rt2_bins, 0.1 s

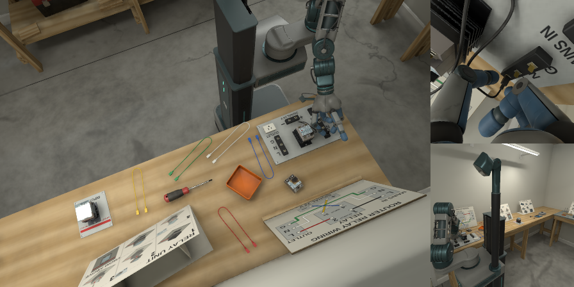R 57 -442 906, -10 -69 -72, 99 -14 0, 19, tips 0 -20 157, -24 0 98, 0 18 158, -126 0 136. Base. Camera -473 -756 1996, 8 38 -92, 93 -37 -7

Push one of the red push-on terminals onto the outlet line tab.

0 129 130 132 128 128 128 224 128 128 128 128 128 128 128 128 128 128 128 128 128 128 128
